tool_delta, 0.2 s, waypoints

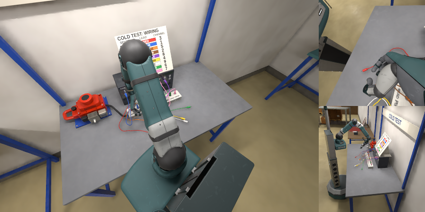R -90 671 448, 77 57 -28, -63 65 -43, 12, tips 17 27 107, 17 66 108, 6 44 74. Base. Head -46 54. Camera 849, 0 81 59, 100 0 0

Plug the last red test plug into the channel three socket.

R503532542503480448501t500500500i500500500m500500500 B500500501 E500500
